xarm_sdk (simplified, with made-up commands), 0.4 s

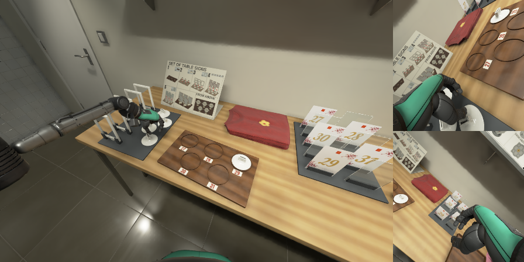R 239 -471 454, 1 0 -100, 98 -21 1, 22, tips 15 28 124, 24 65 125, 6 65 125, -10 40 66, -21 39 59. L 595 254 90, 8 7 -99, -62 78 0, 32, tips 15 -23 124, 23 -71 125, 6 -70 125, -10 -40 66, -21 -39 59. Base. Head 4 41. Camera 98 6 567, 73 6 -68, 8 -100 0
right.set_servo_cartesian([238.8, -471.1, 454.4, 179.5, -0.2, 77.8])
right.set_gripper_position(194)
right.move_thumb(14.7, 28.3, 123.9)
right.move_index(24.0, 65.0, 125.4)
right.move_middle(6.0, 65.4, 125.2)
right.move_ring(-9.9, 39.9, 65.8)
right.move_little(-21.4, 39.0, 59.3)
left.set_servo_cartesian([594.9, 253.7, 90.2, 179.7, 5.9, -141.7])
left.set_gripper_position(284)
left.move_thumb(14.8, -23.3, 124.3)
left.move_index(23.5, -70.6, 125.1)
left.move_middle(6.4, -70.2, 125.4)
left.move_ring(-10.1, -40.1, 66.1)
left.move_little(-21.5, -39.3, 59.5)
base.move(0.0, 0.0, 0.0)
head.move(4.3, 41.2)

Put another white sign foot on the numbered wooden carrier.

right.set_gripper_position(196)
right.move_thumb(14.7, 28.1, 124.0)
right.move_index(24.2, 65.0, 125.6)
right.move_middle(6.0, 65.6, 125.2)
right.move_ring(-9.9, 40.0, 65.8)
right.move_little(-20.8, 38.9, 58.8)
left.set_servo_cartesian([606.4, 301.6, 91.2, 179.5, 5.2, -144.5])
left.move_thumb(14.8, -22.8, 124.3)
left.move_index(24.0, -70.3, 125.6)
left.move_middle(5.6, -69.7, 125.3)
left.move_ring(-10.1, -40.1, 66.2)
left.move_little(-21.3, -39.1, 59.5)
